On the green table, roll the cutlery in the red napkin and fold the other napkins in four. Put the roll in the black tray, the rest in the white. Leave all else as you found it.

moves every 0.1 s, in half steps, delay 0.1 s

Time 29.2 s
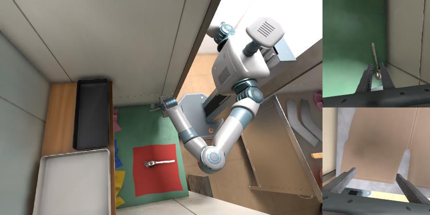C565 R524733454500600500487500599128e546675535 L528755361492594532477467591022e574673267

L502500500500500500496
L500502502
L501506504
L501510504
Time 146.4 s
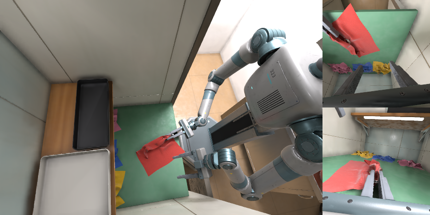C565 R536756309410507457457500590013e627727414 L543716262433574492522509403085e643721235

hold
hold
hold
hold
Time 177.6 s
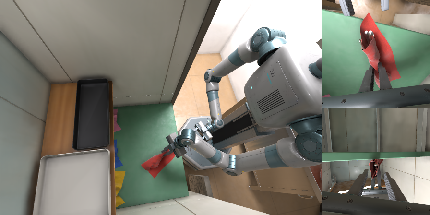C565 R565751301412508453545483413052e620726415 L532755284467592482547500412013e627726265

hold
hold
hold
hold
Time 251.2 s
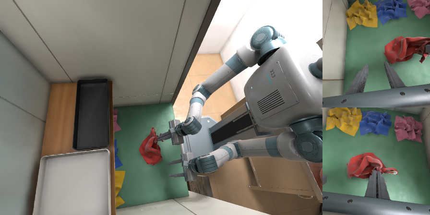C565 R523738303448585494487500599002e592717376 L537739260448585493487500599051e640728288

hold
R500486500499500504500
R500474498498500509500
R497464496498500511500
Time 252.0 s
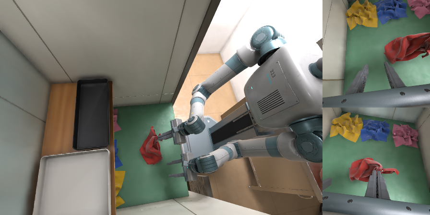C565 R522730302442581493487500599002e591717376 L537739260448585493487500599051e640728288

R495462497498500511500
R498464498498500511500
R498464498498500511500e485492499
R498464498498500511500
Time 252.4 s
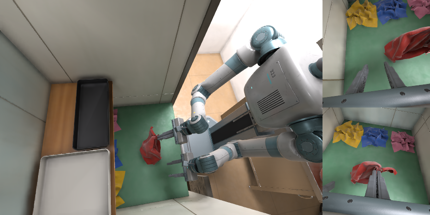C565 R521724302437577492487500599002e590716375 L537739260448585493487500599051e640728288

R497464496498500509500
R497464496500500508500
R497462496500500510500
R497462496498500511500
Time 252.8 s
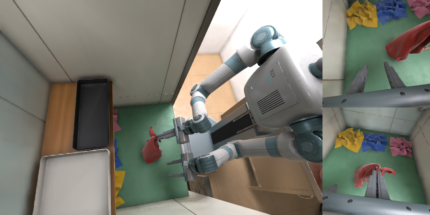C565 R520718301432573492487500599002e588715375 L537739260448585493487500599051e640728288

R497466496498500511500
R500476498
hold
hold
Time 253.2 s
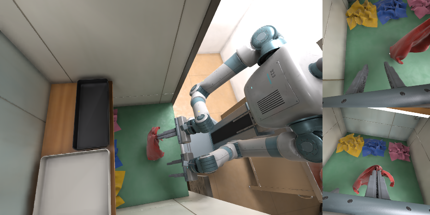C565 R520713300429569491487500599002e586714374 L537739260448585493487500599051e640728288

hold
hold
hold
hold
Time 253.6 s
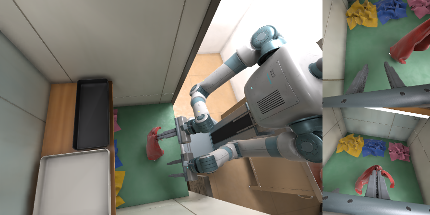C565 R520713300429569491487500599002e586714373 L537739260448585493487500599051e640728288

hold
hold
hold
hold
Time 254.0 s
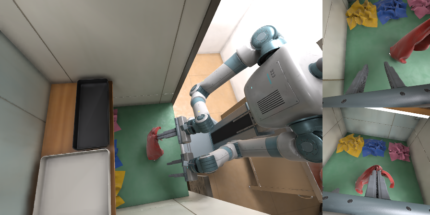C565 R520713300429569491487500599002e586714373 L537739260448585493487500599051e640728288

R500494510
R498490519500500502500
R497488525498500502500
R498488527
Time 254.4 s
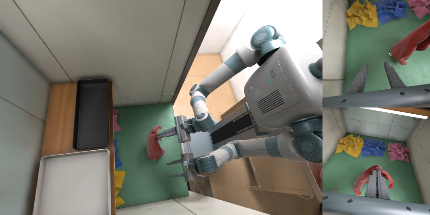C565 R519712302428569491487500599002e586714374 L537739260448585493487500599051e640728288

R498490527499500504500
R497490525
R497490525e490498522
R497488525500500502500
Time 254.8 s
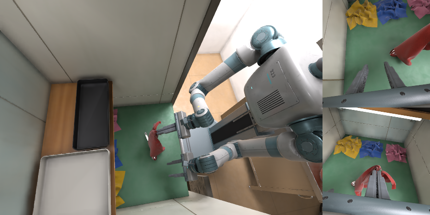C565 R518710307427568491487500599002e586715378 L537739260448585493487500599051e640728288

R495488526
R497488525501500504500
R497488525
R497488525499502504500
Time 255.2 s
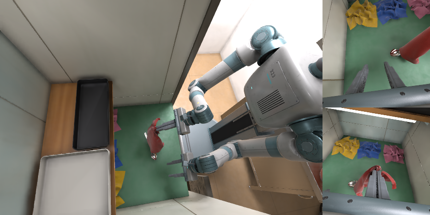C565 R517709311426567491487499599002e585714382 L537739260448585493487500599051e640728288

R497488525
R497488525
R497488525500500502500
R497490525501500504500
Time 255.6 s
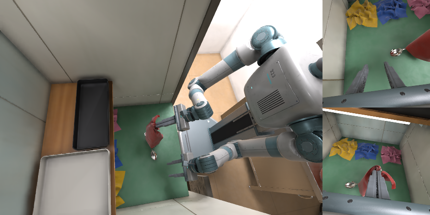C565 R517707315425566491488500599002e585715385 L537739260448585493487500599051e640728288

R497490525
R499490523
R499492516498500502500
hold
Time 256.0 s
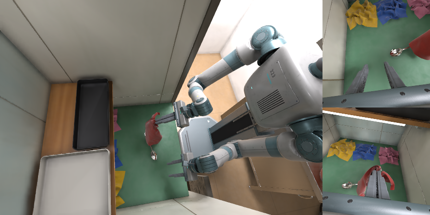C565 R516705320424565491488499599002e584715389 L537739260448585493487500599051e640728288

hold
hold
hold
hold
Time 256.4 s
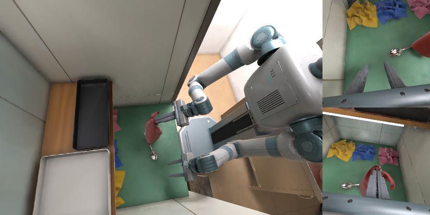C565 R516705320424564491488500599002e585715390 L537739260448585493487500599051e640728288

hold
hold
hold
hold
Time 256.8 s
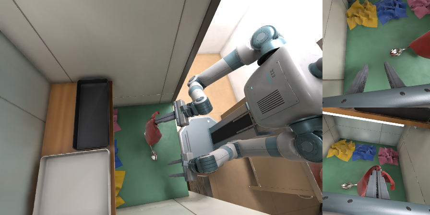C565 R516705320424564491488500599002e585715390 L537739260448585493487500599051e640728288

hold
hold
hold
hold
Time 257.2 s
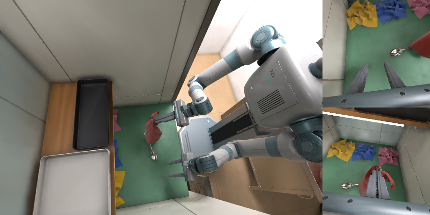C565 R516705320424564491488500599002e585715390 L537739260448585493487500599051e640728288

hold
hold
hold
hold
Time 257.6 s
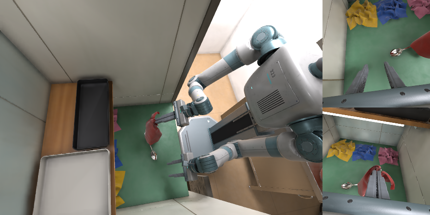C565 R516705320424564491488500599002e585715390 L537739260448585493487500599051e640728288

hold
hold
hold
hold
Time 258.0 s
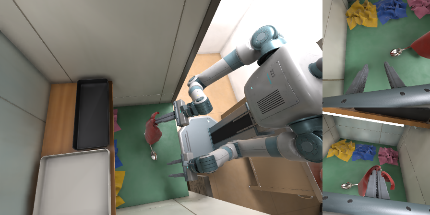C565 R516705320424564491488500599002e585715390 L537739260448585493487500599051e640728288

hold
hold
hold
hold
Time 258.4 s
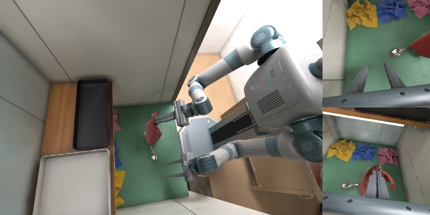C565 R516705320424564491488500599002e585715390 L537739260448585493487500599051e640728288

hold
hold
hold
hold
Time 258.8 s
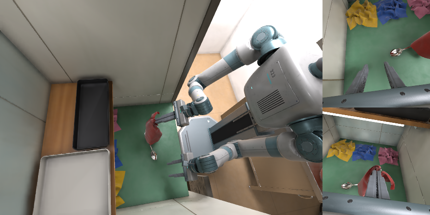C565 R516705320424564491488500599002e585715390 L537739260448585493487500599051e640728288

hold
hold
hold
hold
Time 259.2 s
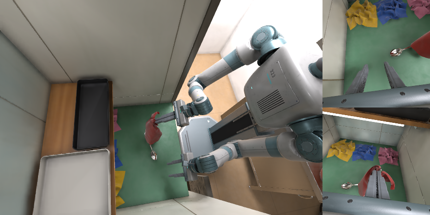C565 R516705320424564491488500599002e585715390 L537739260448585493487500599051e640728288

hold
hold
L500498502500502500497
R509498504 L492502512499514496500
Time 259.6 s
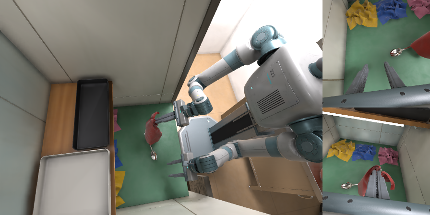C565 R516705320424564491488500599002e585715390 L537739260448585493487500599050e640728288

R518500508 L484504522499526494500
R522502510 L479506527498536492500
R523504512500500502500e508504517 L478506529498538492500
R523502512 L478506529498540492500
